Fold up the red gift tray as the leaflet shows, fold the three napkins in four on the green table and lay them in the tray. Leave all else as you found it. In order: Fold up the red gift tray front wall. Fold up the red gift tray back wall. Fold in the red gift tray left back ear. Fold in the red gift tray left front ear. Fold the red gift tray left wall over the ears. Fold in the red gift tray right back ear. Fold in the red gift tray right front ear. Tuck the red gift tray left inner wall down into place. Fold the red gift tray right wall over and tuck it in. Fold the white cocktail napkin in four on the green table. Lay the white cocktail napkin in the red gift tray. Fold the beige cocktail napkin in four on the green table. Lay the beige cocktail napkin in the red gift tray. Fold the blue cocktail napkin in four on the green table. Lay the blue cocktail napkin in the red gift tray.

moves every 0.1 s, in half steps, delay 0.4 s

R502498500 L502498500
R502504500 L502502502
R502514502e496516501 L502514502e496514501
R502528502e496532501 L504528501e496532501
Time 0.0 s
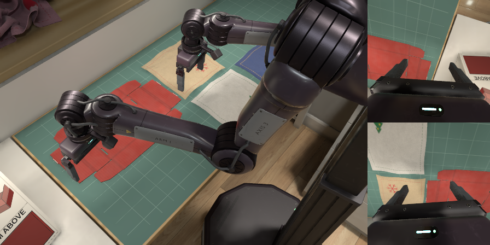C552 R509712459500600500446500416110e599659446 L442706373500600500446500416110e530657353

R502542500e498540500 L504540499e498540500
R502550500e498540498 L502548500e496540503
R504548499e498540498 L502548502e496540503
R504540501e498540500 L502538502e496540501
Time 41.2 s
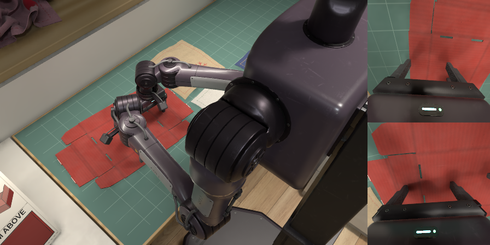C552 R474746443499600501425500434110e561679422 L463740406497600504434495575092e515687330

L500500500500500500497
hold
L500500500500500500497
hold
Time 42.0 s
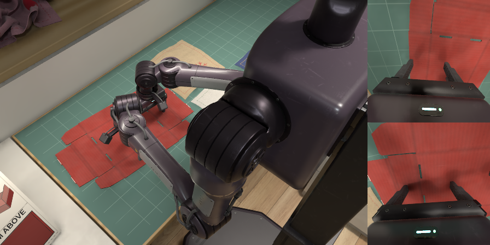C552 R474746443499600501425500434110e561679422 L463739406497600504434495575080e515687330

L498500501500500500497
hold
hold
hold
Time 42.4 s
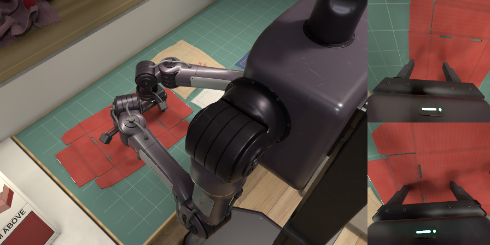C552 R474746443499600501425500434110e561679422 L463739406497600504434495575074e515687330

R513536489
R513540489
R513542489
L500502500
hold
R513544489
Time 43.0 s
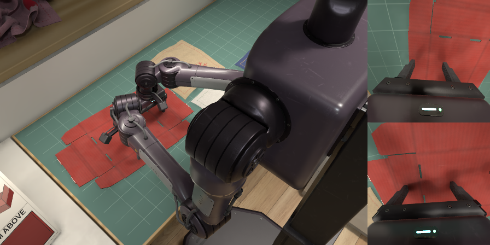C552 R474746443499600501425500434110e561679422 L463739406497600504434495575071e515687331

hold
hold
L501502502500500500510
L506504504500500500527
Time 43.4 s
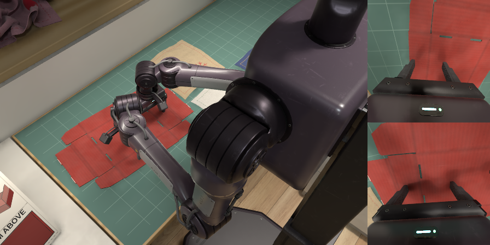C552 R474746443499600501425500434110e560679422 L463740406497600504434495575071e514687331

L510508505499502503500
L510510505499502503537
L510512505
L508512505502500499510
L507514506
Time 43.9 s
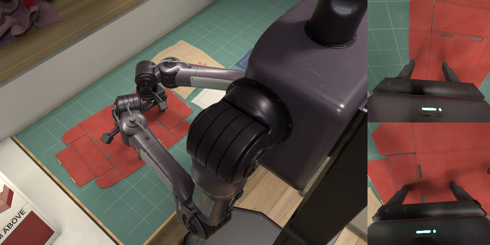C552 R474746443499600501425500434110e560679422 L464740407496600504434495575085e514687330

L506514504
L503512503
L501510502
hold
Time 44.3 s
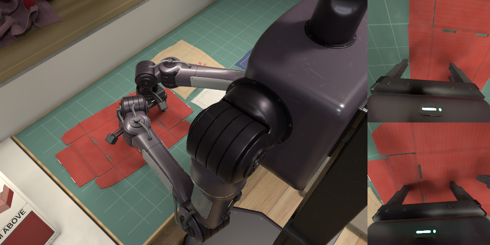C552 R474746443499600501425500434110e560679422 L467743408496600504434494575110e513687329

L500502500
hold
hold
hold
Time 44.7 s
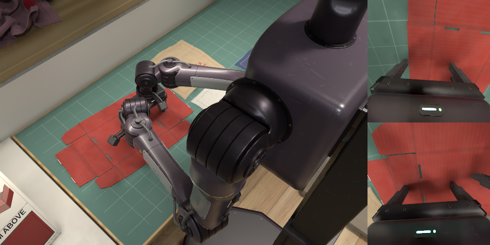C552 R474746443499600501425500434110e560679422 L467745408496600504434494575110e513687328

L498502501
L498504501
L500504500
L500504500
L500504500
L498504501
L498506501
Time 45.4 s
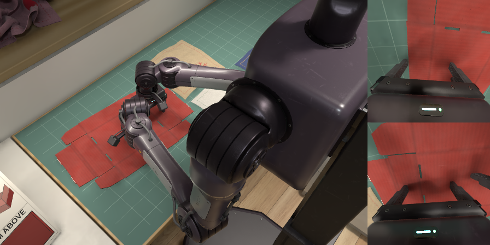C552 R474746443499600501425500434110e560679422 L467746408496600504435494575110e513687328

L498500501
L498500501500500500500
hold
hold
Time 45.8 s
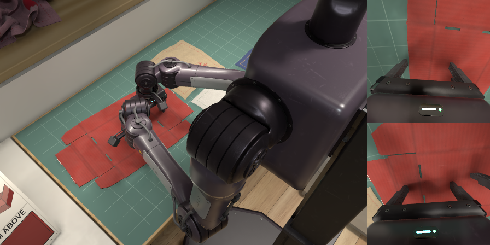C552 R474746443499600501425500434110e560679422 L467746408496600504434495575110e512687329

hold
hold
L500502500500500500497
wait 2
L500500500500500500497
L500500500500500500497
hold
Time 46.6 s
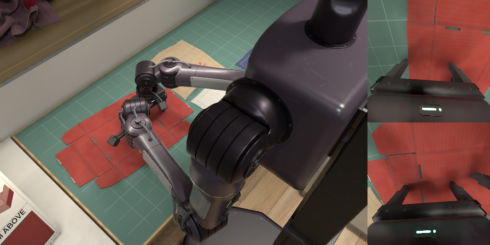C552 R474746443499600501425500434110e560679422 L467746408496600504435494575110e512687329

L498502501500500500497
hold
L496500501500500500497
hold
